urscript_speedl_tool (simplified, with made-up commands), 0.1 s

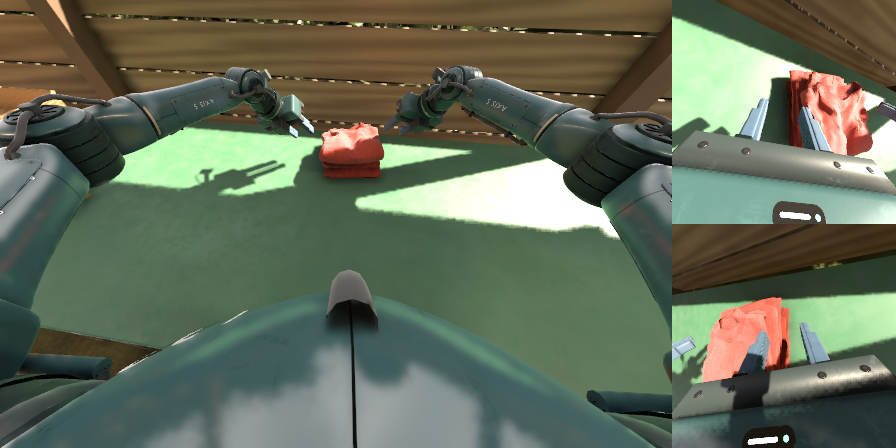R 172 337 617, -38 75 54, 92 36 16, 44. L -99 341 613, 42 75 51, 91 -36 -22, 44. Base. Head 3 52. Camera 437, 0 78 62, 100 0 0

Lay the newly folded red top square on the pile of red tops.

right: speedl(in_tool([0.005, -0.006, -0.040, -0.10, -0.05, 0.32]), a=5)
right: rq_move(153)
left: speedl(in_tool([0.001, 0.015, -0.033, 0.08, -0.04, -0.31]), a=5)
left: rq_move(153)
set_base([0.000, 0.000, 0.00])
set_head([0.00, 0.00])
